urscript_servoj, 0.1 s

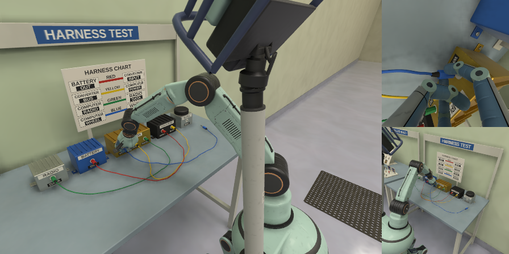R joints -23 29 86 -34 33 54, 613 200 49, 49 -6 -87, 86 -11 49, 19, tips 0 28 101, 15 -3 142, -9 2 141. Torso joints 177. Base. Camera -213 593 638, 61 -64 -46, -72 -70 2
servoj([-0.4033, 0.5147, 1.4999, -0.6009, 0.5693, 0.9510])
rq_move(220)
set_thumb([0.000, 0.028, 0.101])
set_index([0.015, -0.003, 0.142])
set_middle([-0.009, 0.002, 0.141])
set_torso([0.177])
set_base([0.000, 0.000, 0.0000])

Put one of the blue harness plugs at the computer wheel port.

servoj([-0.4003, 0.5232, 1.4878, -0.5978, 0.5687, 0.9450])
rq_move(247)
set_thumb([0.000, 0.028, 0.102])
set_index([-0.004, 0.000, 0.134])
set_middle([0.012, -0.002, 0.128])
set_base([0.000, 0.000, -0.0002])
